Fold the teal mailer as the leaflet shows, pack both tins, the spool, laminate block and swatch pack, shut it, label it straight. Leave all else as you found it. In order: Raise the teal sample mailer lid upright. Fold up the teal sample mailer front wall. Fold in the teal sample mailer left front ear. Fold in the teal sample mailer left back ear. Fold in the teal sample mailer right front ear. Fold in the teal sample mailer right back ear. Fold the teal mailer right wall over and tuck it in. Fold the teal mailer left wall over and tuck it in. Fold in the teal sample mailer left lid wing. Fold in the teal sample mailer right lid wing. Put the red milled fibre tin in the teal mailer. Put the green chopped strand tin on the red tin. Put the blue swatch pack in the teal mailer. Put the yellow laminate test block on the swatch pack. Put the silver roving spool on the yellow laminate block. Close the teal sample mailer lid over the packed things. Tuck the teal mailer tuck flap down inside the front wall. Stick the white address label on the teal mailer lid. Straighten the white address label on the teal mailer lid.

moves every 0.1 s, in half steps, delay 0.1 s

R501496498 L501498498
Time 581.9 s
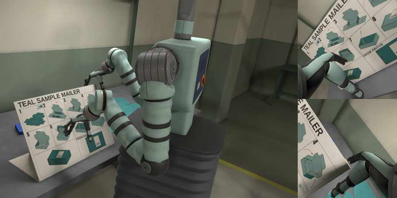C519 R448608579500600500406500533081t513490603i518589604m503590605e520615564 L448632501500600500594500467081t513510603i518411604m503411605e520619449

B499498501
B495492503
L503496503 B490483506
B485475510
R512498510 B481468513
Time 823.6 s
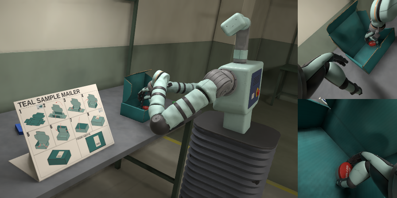C519 R518661677500600500415500553049t513509605i518570605m503571606e608618692 L514629616505599514572506430075t513505604i518417606m503417606e529620527

Rt499499500i500502500m500502500
Rt499498500i500502500m500503500
Rt500490500i500507500m500508500
Rt500489500i500510500m500510500
Rt500492500i500507500m500506500
Rm500501500
hold
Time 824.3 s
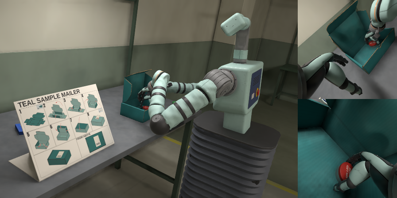C519 R518661677500600500415500553070t513498605i518580606m503581606e608618692 L514629616505599514572506430075t513505604i518417606m503417606e529620527

hold
R503474500t500496500i500505500m500505500e494488508
R504446498e492480512
R511422493e492480512
R521408491e496480515
R541420495m500500499e509486521
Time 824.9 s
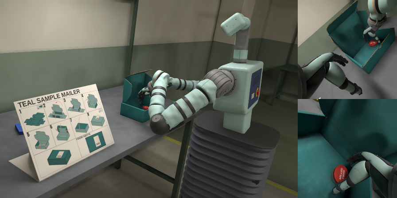C519 R520649676500600500415500553079t513494605i518585605m503585606e608614695 L514629616505599514572506430075t513505604i518417606m503417606e529620527

R560438504
R579458515 L503496500
R590474527
R586486547
R576496565
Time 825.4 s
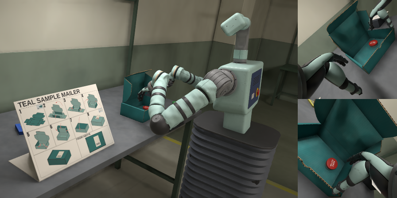C519 R538636680499600500415499553079t513494605i518585606m503585605e624614705 L514629616506599514572506430075t513505604i518417606m503417606e529620527

R567504575500502497500
R563508580
R562512581501502498500
R560514580500504500500
R560514580
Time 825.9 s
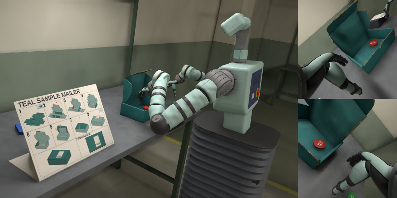C519 R556639702500600500416500554079t513494605i518585606m503585605e648609713 L514629616505599514572506430075t513505604i518417606m503417606e529620527

R559514582501502498500
R558514580501504498500
R553514574
R532508546
R511500515
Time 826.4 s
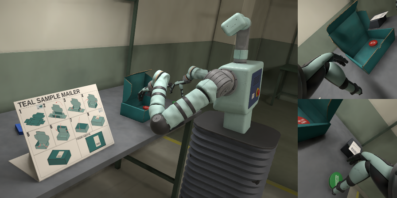C519 R571643723500600500417500556079t513494605i518585606m503585605e665602714 L514628616505599514572506430075t513505604i518417606m503417606e529620527

hold
hold
hold
hold
R503496497
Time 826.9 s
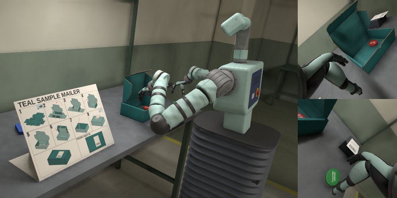C519 R572643724500600500417500556079t513494605i518585606m503585605e665602714 L514628616505599514572506430075t513505604i518417606m503417606e529620527

R501496496
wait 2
R501496498
hold
R503512497
R502540494
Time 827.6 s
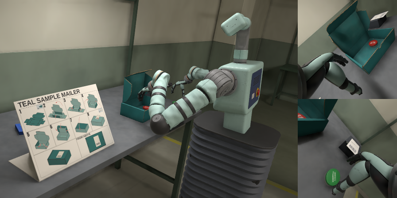C519 R571643723500600500417500556079t513494605i518585606m503585605e665603714 L514628616505599514572506430075t513505604i518417606m503417606e529620527

R500554494
R501550496
R503534497
R501512498
R501500498
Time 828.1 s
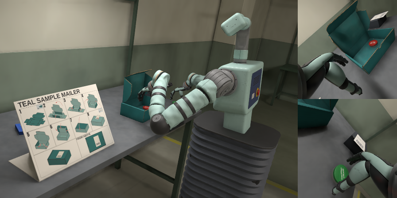C519 R572656723501600500417500556079t513494605i518585606m503585605e665609711 L514629616505599514572506430075t513505604i518417606m503417606e529620527

hold
hold
R501512498t500505500i500495500m500494500
R501528498t500511500i500489500m500488500
R501526498t500511500i500489500m500487501
R501518498t500509499i500490499m500488500
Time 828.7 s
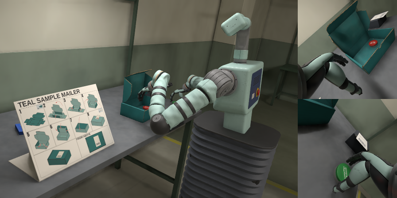C519 R572660723501600500417500556063t513501605i518577606m503577605e665611709 L514629616505599514572506430075t513505604i518417606m503417606e529620527

Rt500510500i500490500m500488500
R501500498t500510500i500491500m500495500
Rt500499500i500495500m500501500
Rt500506499m501498499
Rt501517498i499491499m501493499
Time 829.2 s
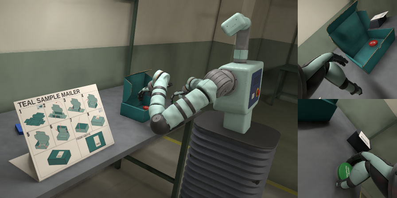C519 R572662723500600500417500556049t513507605i518568606m503569606e665612709 L514628616505599514572506430075t513505604i518417606m503417606e529620527

Rt502529495i499484497m500490498
R501494498t502530494i499482496m500490498
R501484498t502530493i499480496m500488497
R501472498
R500454497
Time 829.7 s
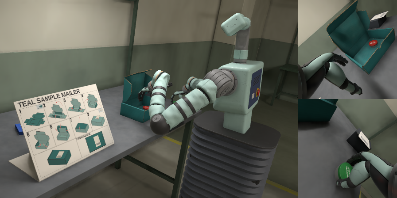C519 R572660723500600500417500556045t513510604i518567605m503568605e665611709 L514629616505599514572506430075t513505604i518417606m503417606e529620527

R497438495
R487424478
R475416458
R467426443
R459440434
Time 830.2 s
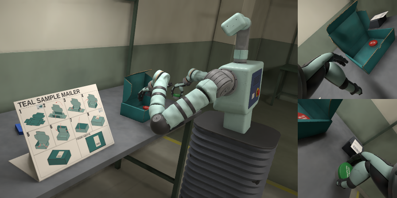C519 R568642717500600500417500556045t513510604i518567605m503568605e659605714 L514628616505599514572506430075t513505604i518417606m503417606e529620527

R448462425
R442480417
R440486413
R442488414
R436490417
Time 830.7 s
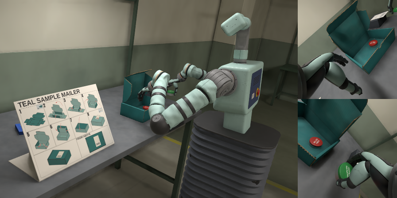C519 R553635695501600500417500556045t513510604i518567605m503568605e635610711 L514629616505599514572506430075t513505604i518417606m503417606e529620527

R430494425
R424498435499498502500
R416500447
R409504462499496502500
R410506476500494503500
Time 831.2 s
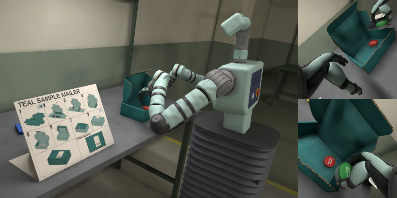C519 R531635677501600500417501555045t513510604i518567605m503568605e610611700 L514629616505599514572506430075t513505604i518417606m503417606e529620527

R447502489500494503500t500529493
R484498497
hold
hold
hold
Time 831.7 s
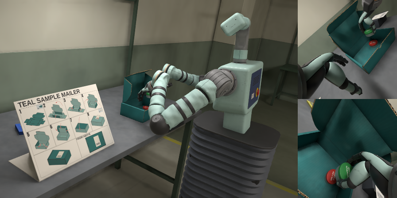C519 R521636675500600500415500553045t512510604i518567605m503568605e605610697 L514628616505599514572506430075t513505604i518417606m503417606e529620527

hold
R503498503
R503498505
hold
hold
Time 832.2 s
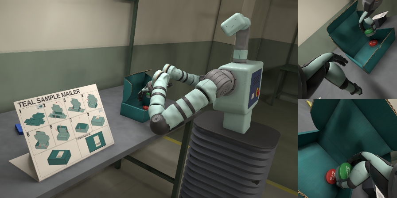C519 R521636676500600500415500553045t512510604i518567605m503568605e606610697 L514629616505599514572506430075t513505604i518417606m503417606e529620527

hold
R495522503t503529494
R489546507
R492554506
R493554505
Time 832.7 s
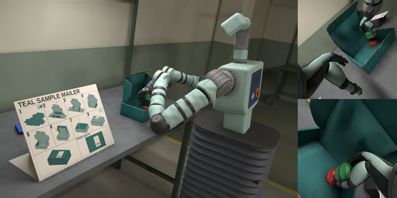C519 R519643677500600500415500553045t512510604i518567605m503568605e606612696 L514629616505599514572506430075t513505604i518417606m503417606e529620527

R497546503
R503534500
R503524500
R503514500
R503506500
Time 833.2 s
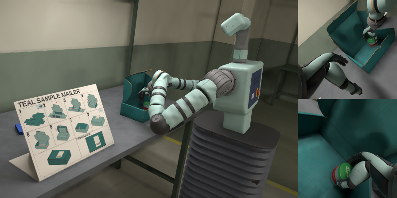C519 R518654677500600500415500553045t512510604i518566605m503568605e608616694 L514629616505599514572506430075t513505604i518417606m503417606e529620527

R503502500
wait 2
Rt502523496i499486497m501491498
Rt500508500i500495500m500497500
Rt500499500i500501500m500501500
Rt500499500i500501500
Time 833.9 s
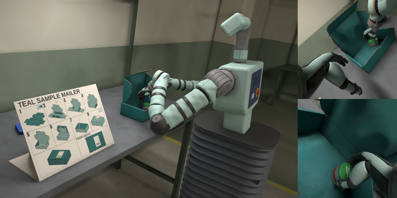C519 R518655677500600500415500553047t512508605i518567606m503568605e608616694 L514629616505599514572506430075t513505604i518417606m503417606e529620527

Rt500499500i500502500m500502500
Rt500499500i500502500m500502500
Rt500495500i500505500m500506500
Rt500491500i500510500m500510500
Ri500510500m501509500
Rt500496500i500506500m501505500
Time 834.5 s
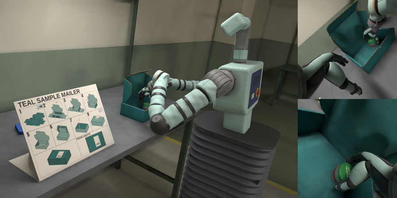C519 R518655677500600500415500553067t512499605i518578606m503579605e608616694 L514629616505599514572506430075t513505604i518417606m503417606e529620527

hold
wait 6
R501472498t500496500i500504500m500504500 L495466488500498500500
R504446495 L486436473500494500500
R514426486500498500500 L484426466500492500500
R522416471500494500500e490478512 L486428464500494500500
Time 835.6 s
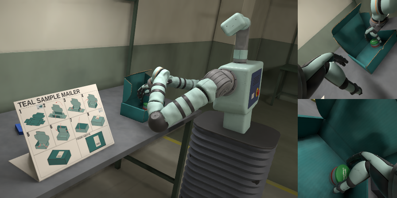C519 R519648677500600500415500553076t512495605i518584606m503583606e607614695 L512620612505599514574506433075t513505604i518417606m503417606e524612524

R513430448501482498500 L487428463500494500500
R498454428501468498500 L487428463500494500500
R492464420500462500500 L486430464500494500500e484442476
R492468423500464500500 L486434467500494500500e488448480
R498478453500478500500 L494458479
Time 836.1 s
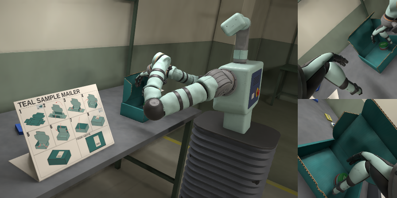C519 R519633660500600501405500531077t512494605i518584606m503584605e600609693 L507601602504599515577507437075t513505604i518417606m503417606e518596516

R502490486 L501484493500498500500
hold
hold
hold
hold
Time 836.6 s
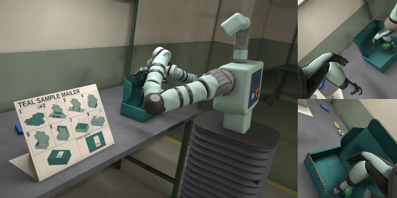C519 R519632656500600501403500524077t512494605i518584606m503584605e600609693 L506598600504599515578506438075t513505604i518417606m503417606e518594515

L503498503
hold
hold
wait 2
R503498503 B500501500
R505498504 B500502501
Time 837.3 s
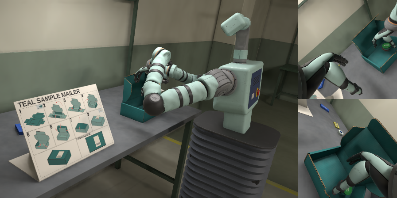C519 R519632656500600501403500524077t512494605i518584606m503584605e600609693 L506598601504599515578506438075t513505604i518417606m503417606e518594516

R506496505 B500503501
R506496508 B500503501
R509496511 B499504502
R511496512 B499506502
R512496513 B500506502
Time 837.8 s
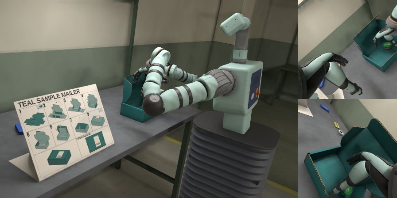C519 R519632656500600500403500524077t512494605i518584606m503584605e600609692 L506598598504599515579506439075t513505604i518417606m503417606e518594513

R511498515500502500500 B500507503
R512498520 B499508503
R512498520 B499509503
R514496520500502500500 B500509503
R516496521 B500510504
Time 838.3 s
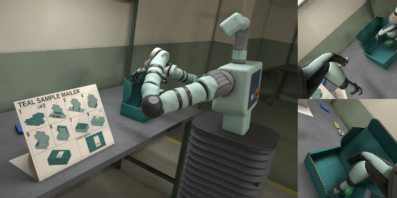C519 R519632656500600500403500524077t512494605i518584606m503584605e600609691 L503598593504599515579507440075t513505604i518417606m503417606e516594508

R518498526 B499511504
R518498526500502500500 B499512504
R519496527 B499512504
R518496528500502500500 B499513505
R519498530 B499514505
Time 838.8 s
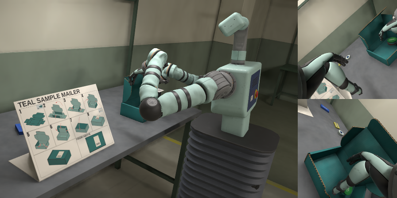C519 R519632656500600500403500524077t512494605i518584606m503584605e602609690 L500598585503599515580507441075t513505604i518417606m503417606e515594500

R521498531500502500500 B499514505
R521496534 B499514505
R521496534500502500500 B499515505
R523498535500504500500 B499515505
R523498535 B499516506
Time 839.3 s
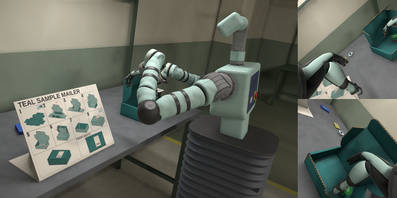C519 R519632656499600500403499524077t512494605i518584606m503584605e604609687 L496598575503599516582506442075t513505604i518417606m503417606e512595491

R523498535501502498500 B499516506
R523496535 B499516506
R523496538500502500500 B499517506
R524498539500504500500 B499517506
R524498536 B499517506
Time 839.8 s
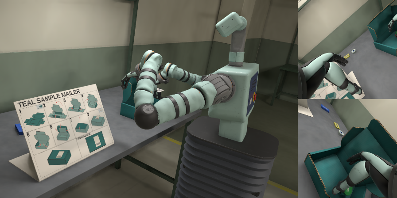C519 R519632655500600500403500524077t512494605i518584606m503584605e606607683 L492598564503599516583506444075t513505604i518417606m503417606e510595480

R524496536500502500500 B499517506
R524496539500504500500 B499517506
R524498539 B499517506
R524498536500502500500 B499517506
R524496536500502500500 B499517506
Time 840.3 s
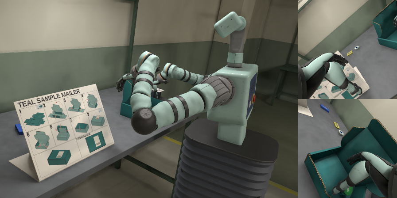C519 R519632655500600500403500524077t512494605i518584606m503584605e608605679 L488598553502599516584506446075t513505604i518417606m503417606e508595469

R524498536500502500500 B499516506
R523498538500504500500 B499516506
R524498536 B499516506
R523496535500502500500 B499516506
R521498534 B499516506
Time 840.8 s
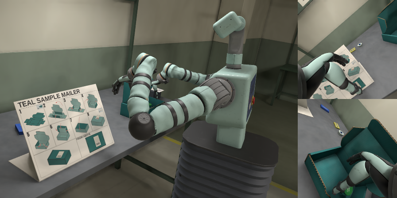C519 R519632655500600500403500524077t512494605i518584606m503584605e611602673 L485598541502599516585506448075t513505604i518417606m503417606e507595458

R521496534500502500500 B499516505
R521496531 B499515505
R521498531500502500500 B499514505
R521498531501504498500 B499514505
R518496531 B499513505
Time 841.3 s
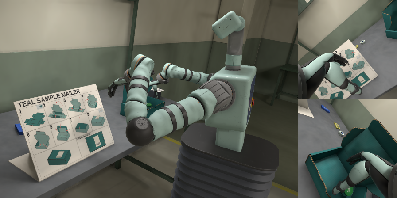C519 R519632655500600500403500524077t512494605i518584606m503584605e613599668 L482598531502599516586506450075t513505604i518417606m503417606e505595449

R518498528500502500500 B499512505
R518498526 B499512504
R518498526 B499512504
R516496524502502501500e516500500 B500511504
R514496520 B500510504
